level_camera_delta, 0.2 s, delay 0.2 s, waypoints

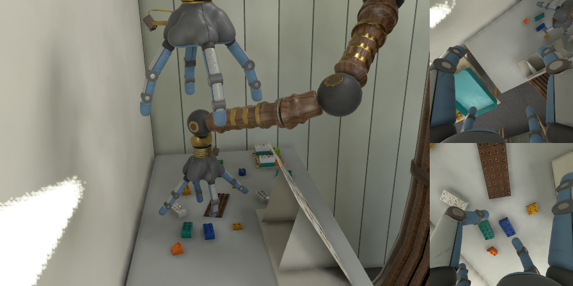R -60 685 1196, 0 100 0, 41 0 -91, 81, tips 0 -50 179, 144 0 160, 0 51 179, -146 0 157. L -33 218 781, 0 100 0, -29 0 96, 195, tips 0 110 179, 110 0 179, 0 -110 179, -110 0 179. Camera 769, -2 37 93, 100 5 0

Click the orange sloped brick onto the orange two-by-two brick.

R475507454499496501499t500500500i502500498m500500500r501500500 L500500501
